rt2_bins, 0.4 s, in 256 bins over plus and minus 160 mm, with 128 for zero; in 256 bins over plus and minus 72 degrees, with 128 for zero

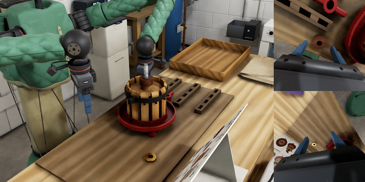R 818 -322 1114, 0 0 -100, -92 40 0, 74. L 667 152 931, 0 1 -100, 34 -94 -1, 78. Camera 1528 -812 1629, -60 63 -49, 73 68 -3

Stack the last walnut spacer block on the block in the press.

0 128 128 128 128 128 128 83 127 127 120 128 128 128 75
